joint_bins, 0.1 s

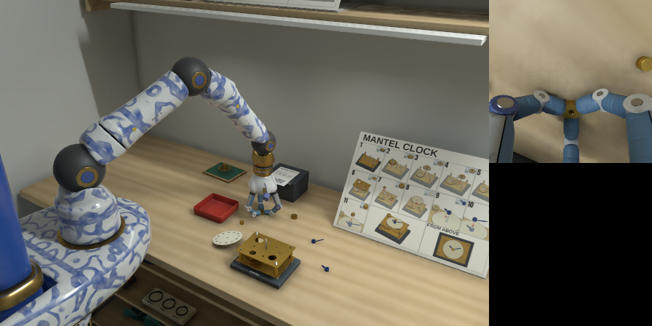R joints 20 55 -2 87 2 38 -121, 547 -190 -1, -1 0 -100, -15 99 0, 14, tips 0 -15 131, 15 7 131, -11 8 131. Torso joints 558. Base. Camera -446 -791 766, 74 50 -45, 56 -83 0

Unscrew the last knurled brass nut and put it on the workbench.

128 128 128 128 128 128 128 0 128 125 130 132 130 132 125 129 130 128 128 128 128
